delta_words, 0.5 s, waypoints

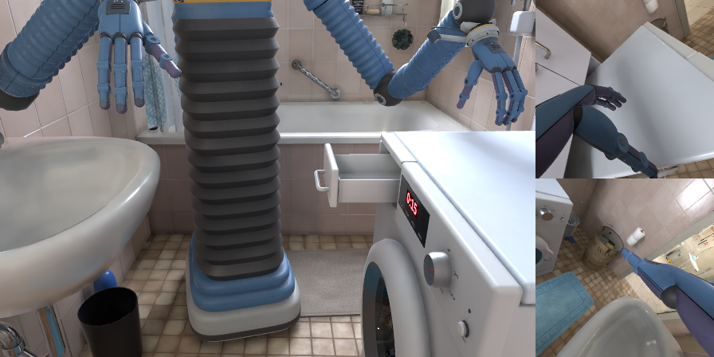R -209 131 633, 0 100 0, 20 0 -98, 35, tips 76 111 88, 26 154 118, 4 168 122, -17 157 118. L 475 225 874, 0 100 0, -20 0 98, 116, tips 15 27 139, 23 -111 142, 6 -111 142, -11 -111 137. Camera 1135, -1 40 92, 100 2 0

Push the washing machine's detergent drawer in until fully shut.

R right 1 up 1 close 35t466483518i504469522m501361457r508374473 L right 0
